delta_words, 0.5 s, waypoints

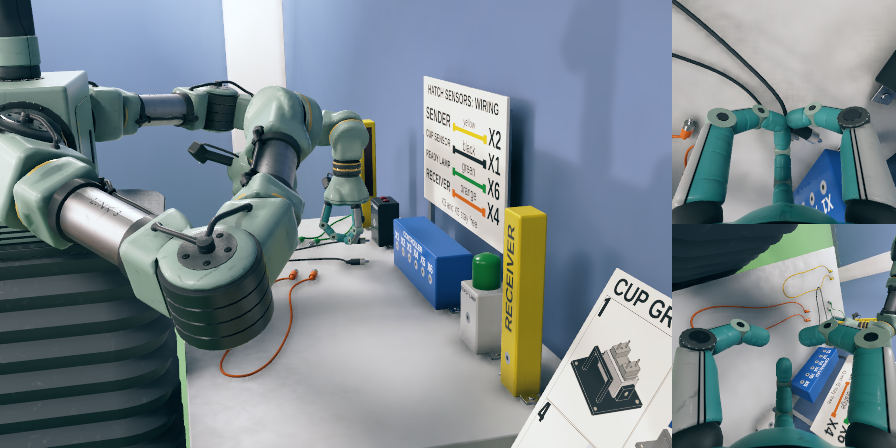R -135 282 1088, -29 63 72, 65 -43 63, 34, tips 0 -25 133, 22 12 133, -22 12 133. L 5 494 1591, -4 100 -2, 54 4 84, 2, tips 0 11 132, 5 -3 130, -8 -6 131. Base. Camera 530, -1 27 96, 100 3 0

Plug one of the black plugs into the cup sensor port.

R right 0 open 1t500499500i499500500m501500500 L up 3 tipaway 0 close 1t500499500i501499501m501502499
